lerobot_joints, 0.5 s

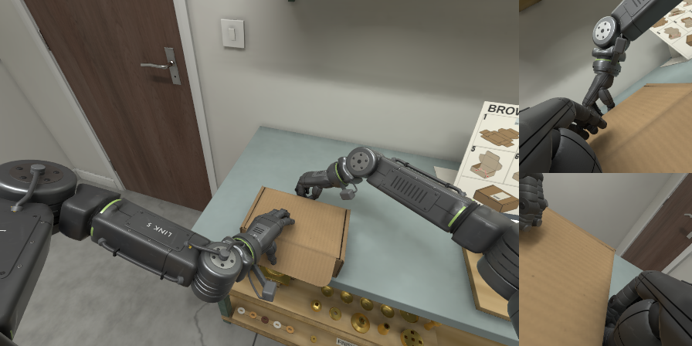R joints 69 30 -78 71 104 -52 -35, 587 -54 46, -10 15 -98, 40 91 10, 0, tips 11 38 102, 19 41 105, 3 44 105, -10 42 102, -23 44 92. L joints 82 37 -116 133 -8 -66 110, 439 -1 79, 36 -35 -87, -83 31 -47, 81, tips 13 12 103, 18 -85 105, 3 -88 105, -11 -88 102, -23 -86 87. Torso joints 673. Base. Head 7 42. Camera 137 11 550, 74 10 -67, 13 -99 0
{"right_j1.pos": 69.3, "right_j2.pos": 30.2, "right_j3.pos": -78.0, "right_j4.pos": 71.4, "right_j5.pos": 103.6, "right_j6.pos": -52.0, "right_j7.pos": -35.4, "right_grip.pos": 0, "right_thumb_x.pos": 10.6, "right_thumb_y.pos": 37.8, "right_thumb_z.pos": 102.3, "right_index_x.pos": 19.2, "right_index_y.pos": 41.3, "right_index_z.pos": 105.3, "right_middle_x.pos": 3.1, "right_middle_y.pos": 43.6, "right_middle_z.pos": 105.1, "right_ring_x.pos": -10.2, "right_ring_y.pos": 42.0, "right_ring_z.pos": 102.2, "right_little_x.pos": -22.6, "right_little_y.pos": 43.8, "right_little_z.pos": 91.8, "left_j1.pos": 82.2, "left_j2.pos": 37.0, "left_j3.pos": -116.2, "left_j4.pos": 132.8, "left_j5.pos": -7.6, "left_j6.pos": -65.9, "left_j7.pos": 110.3, "left_grip.pos": 100, "left_thumb_x.pos": 13.1, "left_thumb_y.pos": 12.1, "left_thumb_z.pos": 102.7, "left_index_x.pos": 17.5, "left_index_y.pos": -84.9, "left_index_z.pos": 105.3, "left_middle_x.pos": 3.0, "left_middle_y.pos": -88.0, "left_middle_z.pos": 105.0, "left_ring_x.pos": -10.6, "left_ring_y.pos": -87.9, "left_ring_z.pos": 102.0, "left_little_x.pos": -23.3, "left_little_y.pos": -86.0, "left_little_z.pos": 86.8, "t1.pos": 673.4, "forward.pos": 0.0, "left.pos": 0.0, "turn_left.pos": 0.0, "pan.pos": 7.4, "tilt.pos": 42.0}

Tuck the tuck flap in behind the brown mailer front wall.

{"right_j1.pos": 69.3, "right_j2.pos": 30.1, "right_j3.pos": -78.0, "right_j4.pos": 71.3, "right_j5.pos": 103.6, "right_j6.pos": -52.0, "right_j7.pos": -35.5, "right_grip.pos": 0, "right_thumb_x.pos": 10.3, "right_thumb_y.pos": 38.9, "right_thumb_z.pos": 101.5, "right_index_x.pos": 19.6, "right_index_y.pos": 40.7, "right_index_z.pos": 105.1, "right_middle_x.pos": 3.5, "right_middle_y.pos": 42.8, "right_middle_z.pos": 105.1, "right_ring_x.pos": -10.2, "right_ring_y.pos": 42.6, "right_ring_z.pos": 102.2, "right_little_x.pos": -22.7, "right_little_y.pos": 44.5, "right_little_z.pos": 91.8, "left_j1.pos": 80.5, "left_j2.pos": 38.6, "left_j3.pos": -115.5, "left_j4.pos": 132.0, "left_j5.pos": -17.0, "left_j6.pos": -64.3, "left_j7.pos": 111.2, "left_grip.pos": 84, "left_thumb_x.pos": 13.0, "left_thumb_y.pos": 7.2, "left_thumb_z.pos": 104.3, "left_index_x.pos": 17.5, "left_index_y.pos": -81.9, "left_index_z.pos": 105.2, "left_middle_x.pos": 3.0, "left_middle_y.pos": -81.8, "left_middle_z.pos": 104.9, "left_ring_x.pos": -10.6, "left_ring_y.pos": -82.3, "left_ring_z.pos": 102.1, "left_little_x.pos": -23.3, "left_little_y.pos": -82.6, "left_little_z.pos": 88.6, "t1.pos": 673.3, "forward.pos": 0.0, "left.pos": 0.0, "turn_left.pos": 0.0, "pan.pos": 7.4, "tilt.pos": 42.0}
